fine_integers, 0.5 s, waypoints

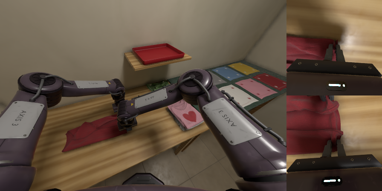R 443 105 18, 24 10 -97, 36 -93 0, 15. L 557 156 17, 1 -1 -100, 37 -93 1, 9. Base. Head 0 45. Camera 136 1 642, 70 0 -71, 0 -100 0
44324,10522,1785,-30137,-5611,-3933,1520,55669,15634,1677,30805,5853,65,935,0,0,0,11,7868

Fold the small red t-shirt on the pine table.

44285,10408,1413,-30084,-5724,-3969,419,55579,15771,1281,30887,5864,-51,758,-3,3,1,5,7866
